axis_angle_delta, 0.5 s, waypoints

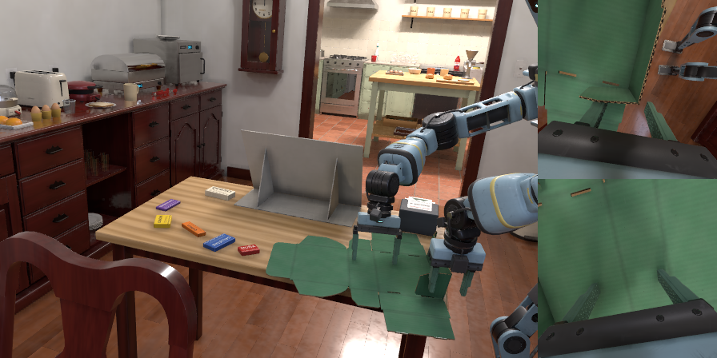R 559 4 16, 2 21 -98, 99 -10 0, 99. L 423 193 45, -2 -13 -99, -99 10 0, 62. Base. Camera 846 1183 619, 1 -95 -32, -100 -3 5

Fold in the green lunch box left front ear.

right position: -0.2 -0.1 -1.2; rotation: -0.05 0.91 0.41 0.5
left position: -0.8 -4.1 -0.1; rotation: -0.89 -0.42 0.15 0.3; gripper: 7.3
base: 0.0 0.0 0.0
